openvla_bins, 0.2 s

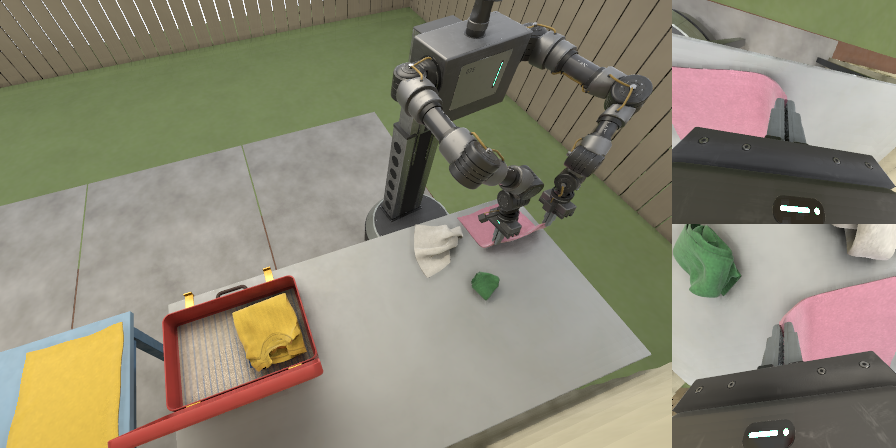R 594 60 1226, 9 69 72, -33 -66 68, 4. L 805 -8 1265, 9 69 72, 32 66 -68, 2. Base. Camera 1146, -3 -57 -82

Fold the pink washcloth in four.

124 118 130 125 128 126 1 123 117 131 125 128 126 2 128 128 128
